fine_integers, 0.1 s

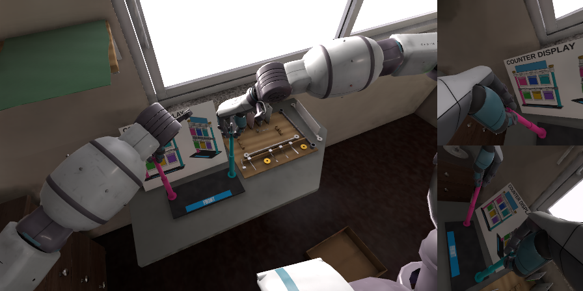R 650 152 289, 0 -1 -100, 60 80 -1, 4, tips 21 45 153, 30 70 155, 5 69 154. L 610 426 290, -1 1 -100, -73 -68 0, 5, tips 22 -43 153, 30 -67 154, 6 -68 155. Base. Camera 132 279 865, 63 -9 -77, -21 -98 -5
65008,15231,28930,-9919,-29796,167,439,2081,4510,15268,3013,7043,15457,537,6935,15404,61039,42606,28995,-28813,12464,149,489,2223,-4263,15258,2952,-6746,15438,594,-6839,15460,0,0,0

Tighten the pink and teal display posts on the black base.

65098,15367,29030,-14680,-27820,211,0,2226,5956,14789,2950,5935,15062,572,6584,15263,60924,42583,28902,-26487,17048,74,0,2218,-5465,14909,2954,-5992,15137,588,-6388,15262,-3,-5,-2
